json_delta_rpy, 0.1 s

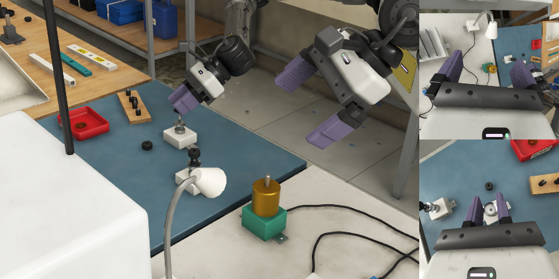R 546 -88 903, 77 27 -58, 33 -94 0, 28. L 377 408 1152, 68 -7 -73, 27 -90 34, 94. Base. Camera 540 1034 1490, -5 -85 -52, -100 5 1

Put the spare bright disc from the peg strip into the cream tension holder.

{"right": {"position": {"x": -0.1, "y": 0.2, "z": -3.3}, "grip": 0.24}}
